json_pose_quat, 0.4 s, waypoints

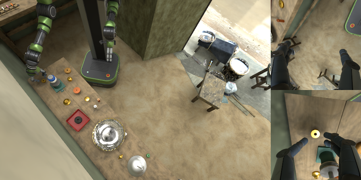R 597 -278 64, 0 1 -100, -90 44 0, 42, tips 0 -30 146, 12 29 147, -12 29 147. L 329 246 157, 43 4 -90, -90 -9 -43, 126, tips 0 75 145, 12 -74 147, -12 -74 147. Base. Camera 1081 471 1226, -41 2 -91, -14 99 9
{"right": {"position": [0.597, -0.278, 0.064], "rotation": [0.001, -0.527, 0.850, 0.003], "gripper": 0.042, "thumb": [0.000, -0.030, 0.146], "index": [0.012, 0.029, 0.147], "middle": [-0.012, 0.029, 0.147]}, "left": {"position": [0.329, 0.246, 0.157], "rotation": [0.164, -0.723, 0.655, -0.149], "gripper": 0.126, "thumb": [0.000, 0.075, 0.145], "index": [0.012, -0.074, 0.147], "middle": [-0.012, -0.074, 0.147]}, "base": [0.000, 0.000, 0.000]}

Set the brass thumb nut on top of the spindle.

{"right": {"position": [0.598, -0.278, 0.018]}, "left": {"position": [0.329, 0.246, 0.158]}}
